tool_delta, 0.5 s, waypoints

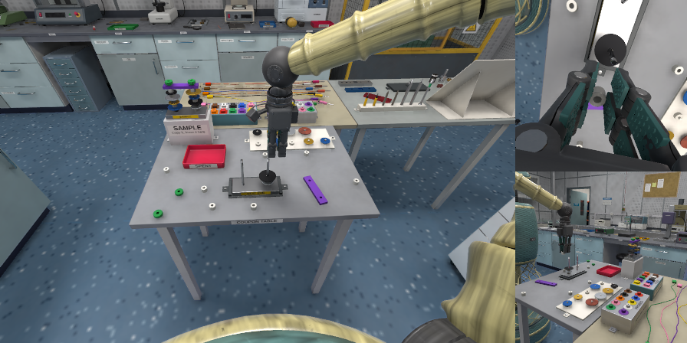R 55 417 546, 1 100 1, -4 -1 100, 18. Camera 596, 0 68 73, 100 0 0

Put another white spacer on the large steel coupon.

R538510514500501500492
